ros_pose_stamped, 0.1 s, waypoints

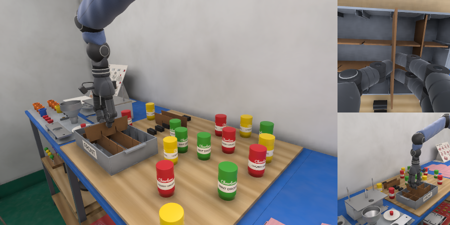R 547 120 117, -1 6 -100, -16 98 6, 0, tips 0 -11 176, 15 8 178, -15 9 178. Base. Camera 373 -635 388, 49 81 -32, 85 -53 -5
pose: {position: {x: 0.5467, y: 0.1205, z: 0.1168}, orientation: {x: 0.082, y: -0.996, z: -0.031, w: 0.004}}
gripper: {position: 0.0000}
thumb: {thumb_x: 0.0000, thumb_y: -0.0112, thumb_z: 0.1762}
index: {index_x: 0.0152, index_y: 0.0083, index_z: 0.1781}
middle: {middle_x: -0.0152, middle_y: 0.0090, middle_z: 0.1778}
base: {forward: 0.0000, left: 0.0000, turn_left: 0.000}

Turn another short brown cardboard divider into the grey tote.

pose: {position: {x: 0.5465, y: 0.1198, z: 0.1058}, orientation: {x: 0.092, y: -0.995, z: -0.028, w: 0.003}}
gripper: {position: 0.0005}
thumb: {thumb_x: 0.0000, thumb_y: 0.0026, thumb_z: 0.1691}
index: {index_x: 0.0152, index_y: -0.0041, index_z: 0.1726}
middle: {middle_x: -0.0152, middle_y: -0.0028, middle_z: 0.1729}
